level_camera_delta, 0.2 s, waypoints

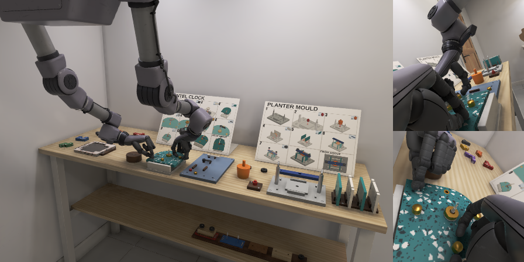R -62 470 1148, -8 99 -9, -57 3 82, 14, tips 16 26 109, 23 67 110, 5 43 73, -11 41 65, -27 38 58. L -187 457 1135, 59 76 -26, -80 59 -11, 0, tips 11 -48 121, 21 -50 125, 5 -44 67, -12 -41 60, -27 -39 54. Base. Camera 511, 1 28 96, 100 -2 0

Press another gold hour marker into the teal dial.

R500496500500500501499t500501500i500500500m500500500r500500501l500499501 L500500500500499500500t502502501i500500501m500500500r500500501l500500500 B500500500
